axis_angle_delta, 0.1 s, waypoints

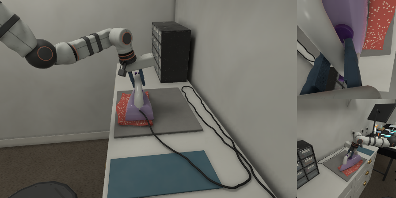R 514 -329 125, 24 -6 -97, -67 72 -21, 29. Camera -26 -838 459, 68 55 -48, 62 -78 -1

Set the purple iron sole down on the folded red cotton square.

position: -0.1 0.0 -0.1; rotation: 0.82 -0.57 0.06 0.2; gripper: 6.0
